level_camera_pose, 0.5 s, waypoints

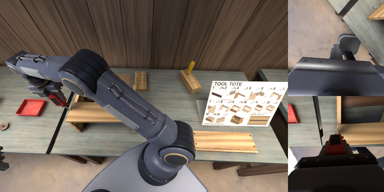R -414 549 355, 0 100 0, 100 0 4, 42. L -506 550 62, -1 100 1, 79 0 61, 0. Base. Head -38 56. Camera 832, 0 83 56, 100 0 0
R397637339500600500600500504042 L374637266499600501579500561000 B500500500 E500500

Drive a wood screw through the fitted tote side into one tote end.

R397640339500600500600500504032 L374638266
